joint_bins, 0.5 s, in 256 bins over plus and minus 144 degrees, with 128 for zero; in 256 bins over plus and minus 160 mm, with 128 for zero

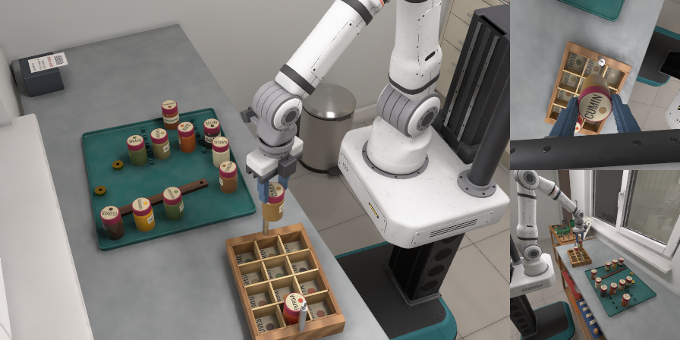R joints -17 7 124 0 49 84, 433 113 246, 0 0 -100, -92 -39 0, 44. Torso joints 537. Base. Camera 714 812 1071, -23 -66 -71, -95 32 0

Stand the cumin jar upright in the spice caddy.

128 131 130 128 123 128 84 128 128 128 128
